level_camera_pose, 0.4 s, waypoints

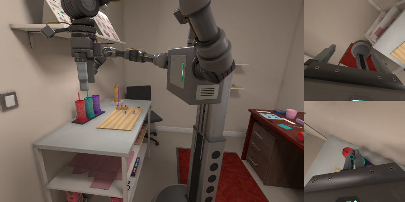R -546 186 1238, -58 74 -32, -48 0 87, 7. L -190 80 456, 0 100 0, -22 0 98, 110. Base. Camera 1380, 1 28 96, 100 -2 0
R364547560442574468452500587007 L452520364500600500478500598110 B500500500

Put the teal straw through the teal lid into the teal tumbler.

R363567560442574468452500587005
